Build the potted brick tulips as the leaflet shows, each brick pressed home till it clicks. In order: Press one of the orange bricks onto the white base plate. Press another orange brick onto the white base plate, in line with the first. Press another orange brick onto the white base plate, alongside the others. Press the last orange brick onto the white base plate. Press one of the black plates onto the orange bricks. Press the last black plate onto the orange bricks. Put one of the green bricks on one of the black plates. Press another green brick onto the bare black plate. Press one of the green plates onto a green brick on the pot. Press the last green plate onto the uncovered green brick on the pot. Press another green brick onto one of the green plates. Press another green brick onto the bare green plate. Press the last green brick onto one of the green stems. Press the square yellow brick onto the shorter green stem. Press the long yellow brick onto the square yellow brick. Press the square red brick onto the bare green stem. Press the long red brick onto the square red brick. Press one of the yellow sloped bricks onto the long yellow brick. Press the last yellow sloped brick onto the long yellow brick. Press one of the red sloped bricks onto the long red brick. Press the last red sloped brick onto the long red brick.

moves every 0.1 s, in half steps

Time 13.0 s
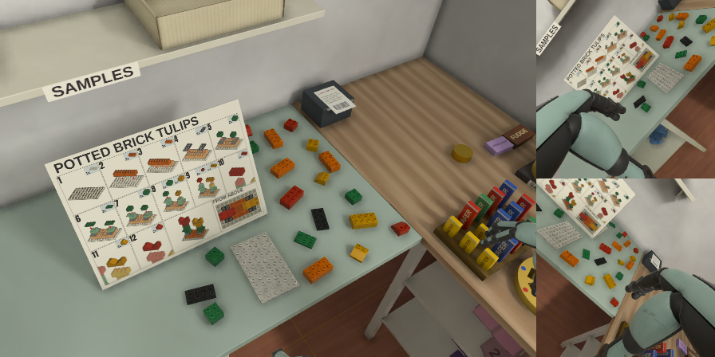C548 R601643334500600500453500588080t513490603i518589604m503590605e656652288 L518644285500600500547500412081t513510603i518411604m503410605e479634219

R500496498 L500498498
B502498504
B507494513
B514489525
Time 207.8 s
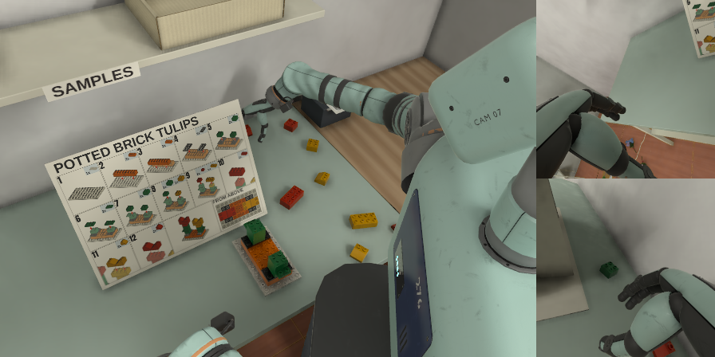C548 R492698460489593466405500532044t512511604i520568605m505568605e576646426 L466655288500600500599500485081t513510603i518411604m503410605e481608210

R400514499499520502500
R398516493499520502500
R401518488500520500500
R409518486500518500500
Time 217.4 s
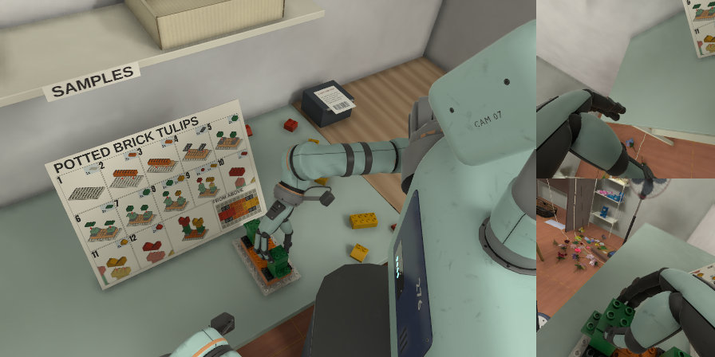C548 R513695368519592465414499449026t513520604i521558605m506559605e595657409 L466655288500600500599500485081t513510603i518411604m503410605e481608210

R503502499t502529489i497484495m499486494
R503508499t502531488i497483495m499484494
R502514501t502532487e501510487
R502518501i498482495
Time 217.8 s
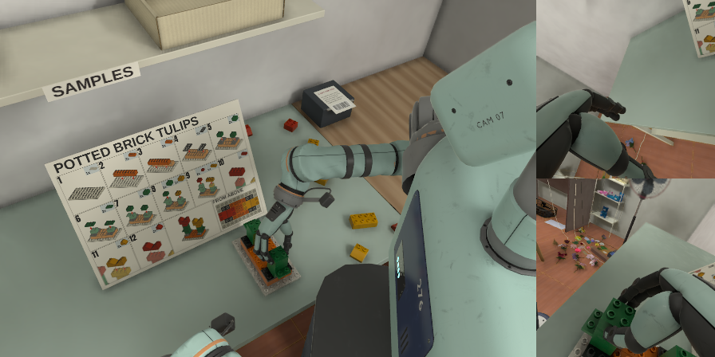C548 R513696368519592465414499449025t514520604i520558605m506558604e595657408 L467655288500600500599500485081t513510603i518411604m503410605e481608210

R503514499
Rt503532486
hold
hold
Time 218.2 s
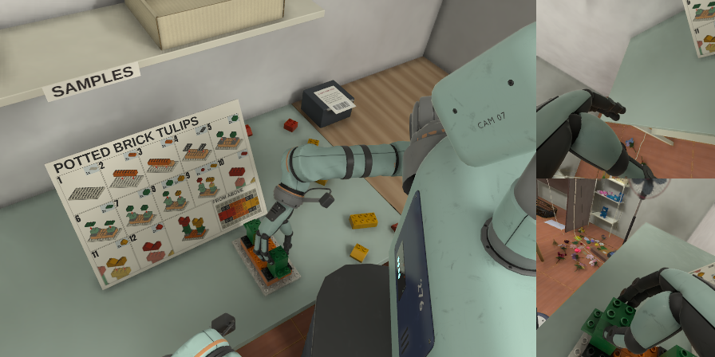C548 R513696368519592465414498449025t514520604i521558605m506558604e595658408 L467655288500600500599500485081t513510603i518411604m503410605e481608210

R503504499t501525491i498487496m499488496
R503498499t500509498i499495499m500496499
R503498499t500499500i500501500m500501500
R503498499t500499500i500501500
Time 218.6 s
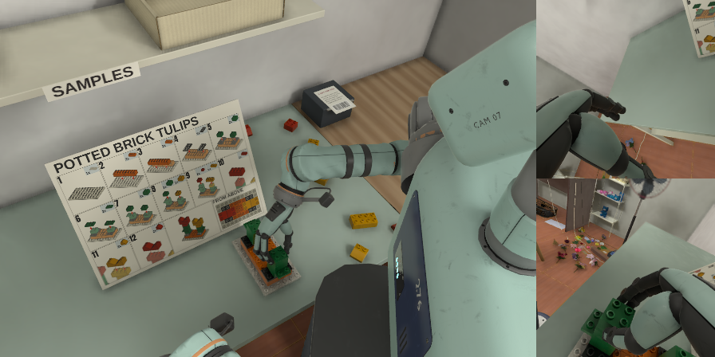C548 R513696368519592465414499449028t514518604i521560605m506560605e595657408 L466655288500600500599500485081t513510603i518411604m503410605e481608210

Rt500499500i500502500m500502500
Rt500498500i500502500m500502500
Rt500495500i500505500m500505500
Rt499495500
R501496498t499497500i500503500m499503500e499494506 L501496498
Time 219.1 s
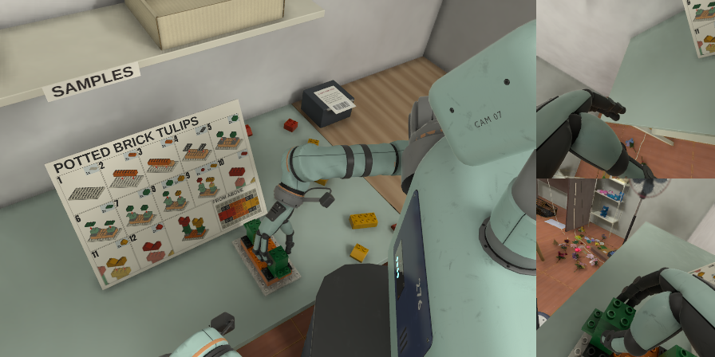C548 R513696368519592466414499449037t514514604i521564605m506564605e595657408 L466655288500600500599500485081t513510603i518411604m503410605e481608210

R501484498m499500500e489452549 L503486499e502480501
R500468500e474402587 L503468499e504460500
R502460501e465380586 L503456499e507450499
R502460501e461382570 L503458499e507452499
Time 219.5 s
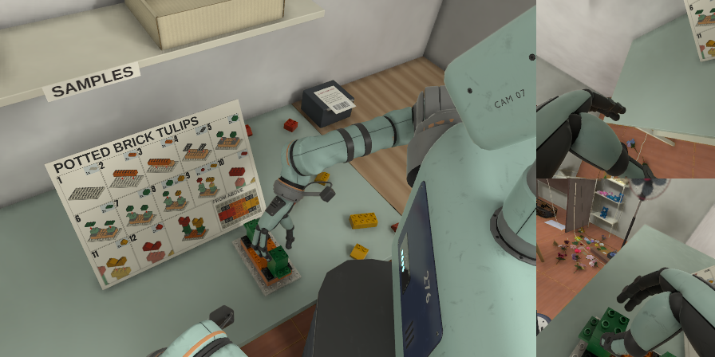C548 R513690368519592466414499449039t513513604i521565605m505564605e590640423 L466649288500600500599500485081t513510603i518411604m503410605e481600210

R503468499e459398553 L503470499e506464501
R503484499e461424540 L501486498e502482501
Re475460525
hold
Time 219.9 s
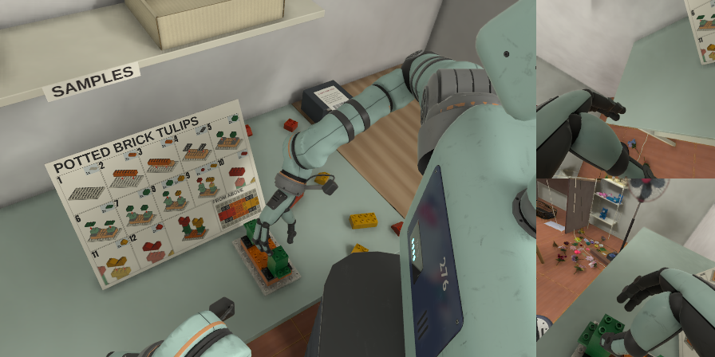C548 R513687368519592466414499449039t513513604i521565605m505564605e583623432 L467646288500600500599500485081t513510603i518411604m503410605e482595210

hold
hold
R508488518503504502500t500498501i499502500m500503501
R514482540505510503500t500497501i499503500m500504501
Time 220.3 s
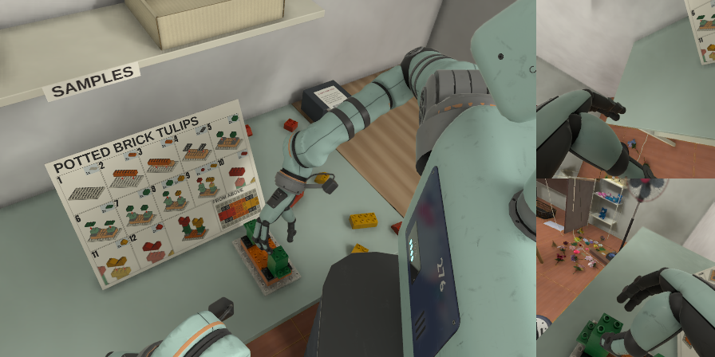C548 R513686370518592466413499450039t513513604i520565605m505565605e583621433 L466646288500600500599500485081t513510603i518411604m503410605e482595210

R520488562505514503500
R525496578507516504500t500499500m500502500
R526500588509518505500
R528504594511520504500e538446501
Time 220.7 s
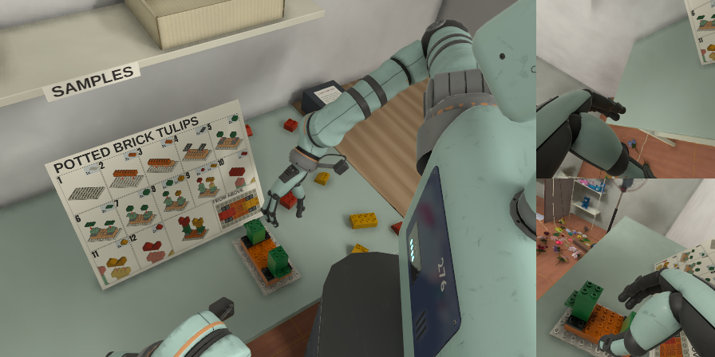C548 R518685387511594469408499461045t513511605i520568605m505568606e591607436 L466646288500600500599500485081t513510603i518411604m503410605e482595210

R530508595511520504500e540460495
R529508596510520503500e540474490
R529510596511522501500e545486486
R530512595512522502500
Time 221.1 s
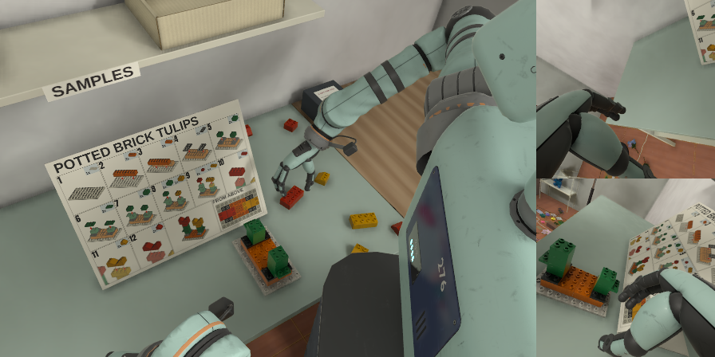C548 R524687409505597475403499477045t513511605i520568605m505568606e601601433 L466646288500600500599500485081t513510603i518411604m503410605e482595210

R530512595512520502500
R529514596511520501500
R527516595512522500500
R528516594512522500500
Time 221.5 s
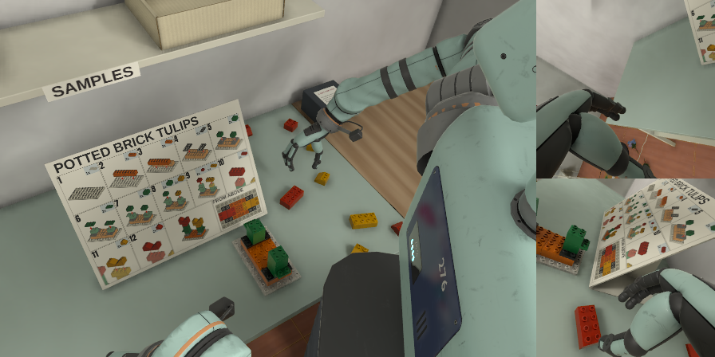C548 R529691431500598483400499492045t513511605i520568605m505568606e609605429 L467646288500600500599500485081t513510603i518411604m503410605e482595210

R528518594512520500500
R526520593512520500500
R527522591512520500500
R525524590513522498500e490528497
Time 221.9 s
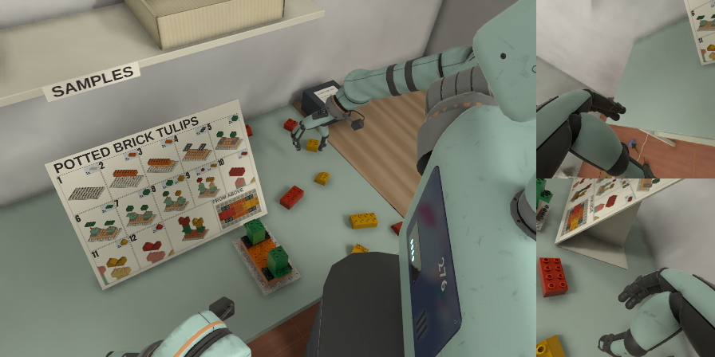C548 R535696453498600490400499508045t513511605i520568605m505568606e611612426 L466646288500600500599500485081t513510603i518411604m503410605e482595210

R523528586513522498500e482530499
R522532579511520497500e478536499
R517536560508516498500e477538496
R511534538507512499500
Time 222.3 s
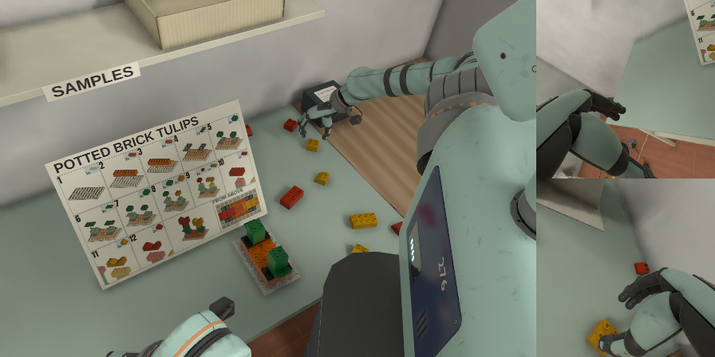C548 R540703471499600498403499522045t513511605i520568605m505568606e606619425 L466646288500600500599500485081t513510603i518411604m503410605e482595210

R506520517505506498500
R502506501
hold
hold
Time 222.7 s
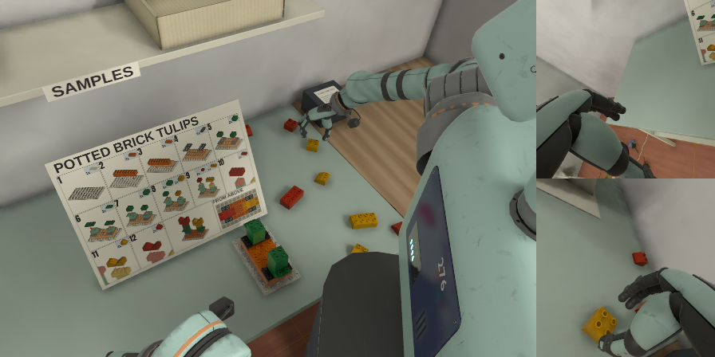C548 R541706473500600500403499525045t513511605i520568605m505568606e605622425 L466645288500600500599500485081t513510603i518411604m503410605e482595210

hold
hold
R500508500
R501520498500498500500
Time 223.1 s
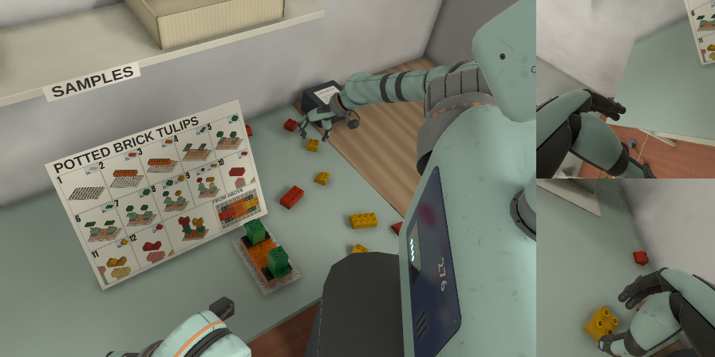C548 R540708473500600500403499525045t513511605i520568605m505568606e604623425 L466646288500600500599500485081t513510603i518411604m503410605e482595210

R502526497
R499528497t500503500i500497500m500497500
R501520498t500505500i500495500m500495500
R501512498t500505500m500494500
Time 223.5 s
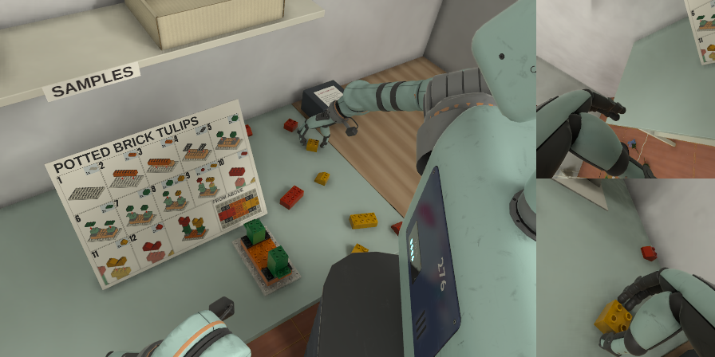C548 R540713473500600500403500524040t513513605i520566605m505566606e601629423 L466646288500600500599500485081t513510603i518411604m503410605e482595210

R501504498500500500500t500505500i500495500m500494500
Rt500504500i500495500m500494500
Rt500504500i500495500m500494500
Rt500504500i500495500m500494500
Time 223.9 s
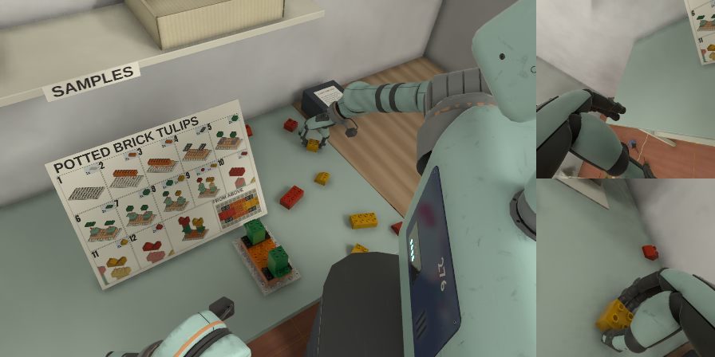C548 R540714473500600500403500524030t513517605i520560605m505559606e601630422 L466646288500600500599500485081t513510603i518411604m503410605e482595210

Rt499500500i500494500m500499500
Rt500507498i500497499m500497498
Rt501518496i499494498m500492497
Rt503528491i499490496m499488495
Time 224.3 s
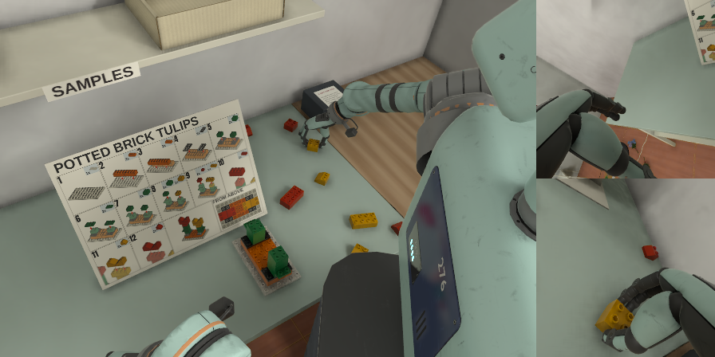C548 R540714473500600500403500524027t513518604i520558605m506558605e601630422 L466646288500600500599500485081t513510603i518411604m503410605e482595210

Rt503528491i499488496m499487495
Ri499486496m499486494
hold
Rm500486495
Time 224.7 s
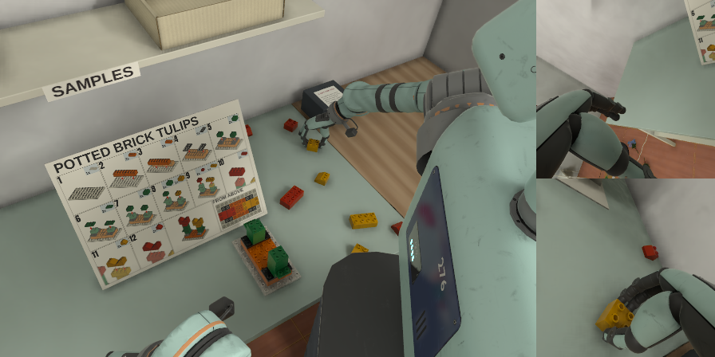C548 R540714473500600500403500524026t513519604i520558605m505557605e601630422 L466646288500600500599500485081t513510603i518411604m503410605e482595210

hold
hold
R502472497500496500500
R504444493500494500500
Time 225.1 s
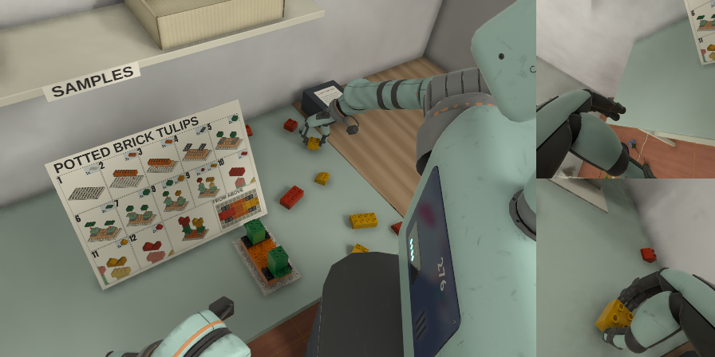C548 R541711473500600500402500522026t513519605i521557605m506557605e602628423 L466646288500600500599500485081t513510603i518411604m503410605e482595210

R508426482500490500500
R510418466500484500500
R512418450500482500500e544422507
R512422433497480501500
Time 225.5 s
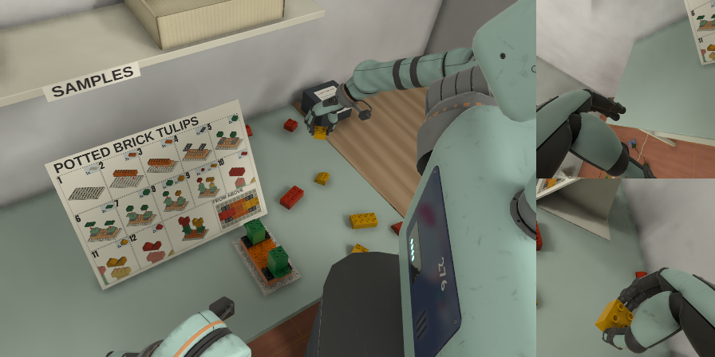C548 R543694464500600500401500511026t513519605i521557605m506557605e612612425 L466645288500600500599500485081t513510603i518411604m503410605e482595210

R510428421497480501500
R506438412498480499500
R500448406498480499500
R493454402497480501500e531474481
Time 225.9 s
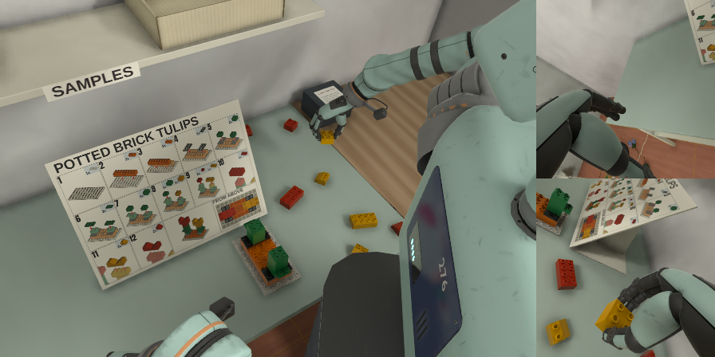C548 R543681445501600500400501496026t513519605i521557605m506557605e619596424 L467645288500600500599500485081t513510603i518411604m503410605e482595210

R485460400497480501500e533502475
R480466401500480500500e525520475
R471474404500482500500e516538479
R462480403497482501500e503560483
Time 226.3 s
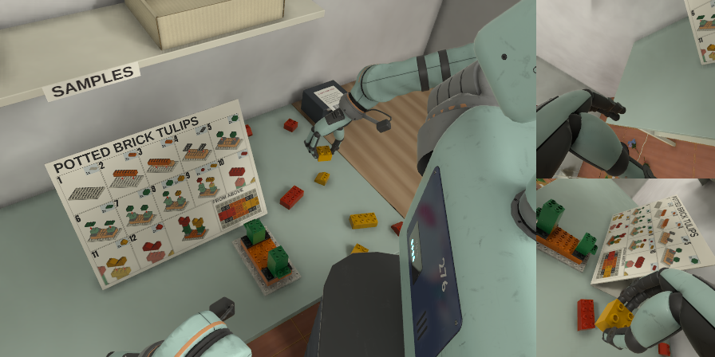C548 R538675423501600500402501481026t513519605i521557605m506557605e625599418 L467645288500600500599500485081t513510603i518411604m503410605e482595210

R452488406497480501500e486564497
R444494411500480500500e462550518
R438500415498482499500e443544532
R432508421498480499500t504527490e428550535
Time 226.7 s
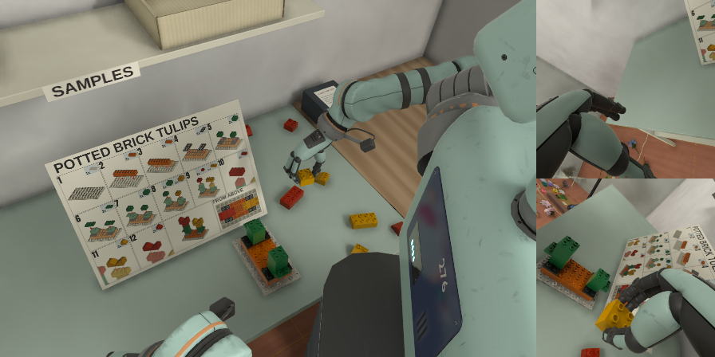C548 R525675404502600499406502467026t513519605i521557605m506557605e617612421 L467646288500600500599500485081t513510603i518411604m503410605e482595210

R428516428500480500500e416560531
R426524436500482500500e409566523
R427538446497482501500e410570509
R434546454497482501500e420566496
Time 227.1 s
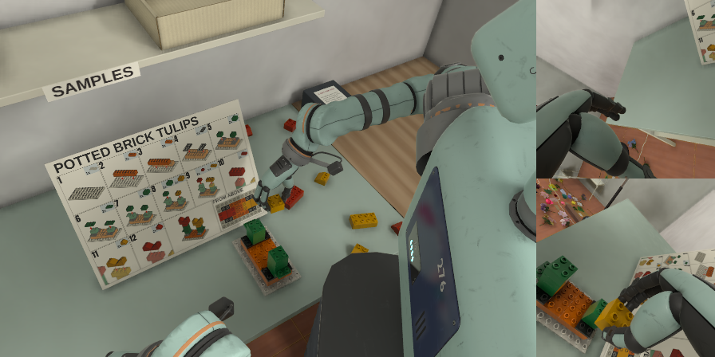C548 R509683391502600500411502454025t515519604i521558605m506557605e598626426 L466646288500600500599500485081t513510603i518411604m503410605e482595210

R455550470498484499500e442552488
R475548484500488500500
R491528492
hold
